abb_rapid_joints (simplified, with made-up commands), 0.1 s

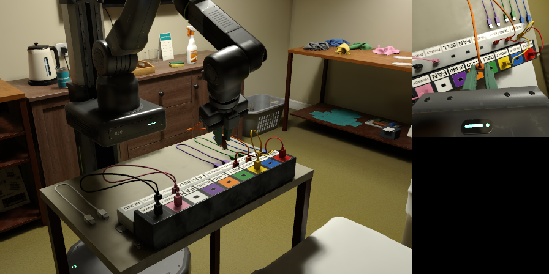R joints 1 54 63 18 84 5, 595 -2 192, -34 30 -89, 22 95 24, 15. Torso joints 543. Base. Camera 1253 -632 566, -70 61 -38, 66 75 0
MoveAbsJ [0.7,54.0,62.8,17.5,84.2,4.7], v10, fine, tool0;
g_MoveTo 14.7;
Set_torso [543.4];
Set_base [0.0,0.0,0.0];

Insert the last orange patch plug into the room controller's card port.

MoveAbsJ [-3.4,61.7,51.9,8.5,95.3,5.0], v500, fine, tool0;
g_MoveTo 0.0;
Set_base [0.1,0.1,0.0];
